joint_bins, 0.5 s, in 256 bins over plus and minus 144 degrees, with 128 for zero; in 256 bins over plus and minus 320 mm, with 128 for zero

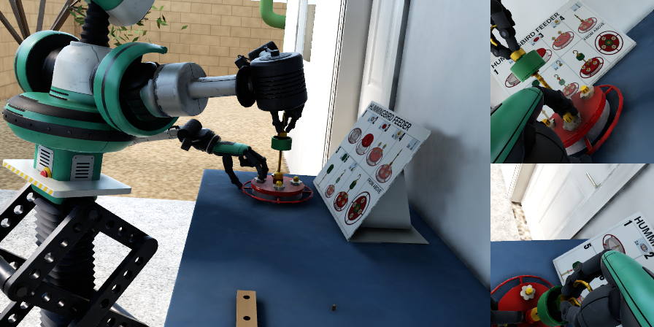R joints 136 74 -115 128 72 -70 59, 477 -239 195, 2 1 -100, 100 -3 2, 8, tips 16 36 122, 23 57 124, 6 62 125, -10 42 57, -22 41 52. L joints 46 20 -67 110 25 -38 19, 429 -179 38, 25 -45 -86, -42 75 -51, 58, tips 15 -14 124, 24 -85 125, 7 -89 126, -10 -43 56, -22 -42 51. Torso joints 216. Base. Camera -546 -1076 463, 70 66 -27, 70 -71 7

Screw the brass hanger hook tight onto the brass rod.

127 105 127 116 137 99 183 16 128 126 129 128 129 128 128 129 128 128 127 129 128 128 129 128 128 128 128 128 128 128 113 128 128 128 128 128 128 128 128 128 128 128 128 128 128 128 128 128 128 128
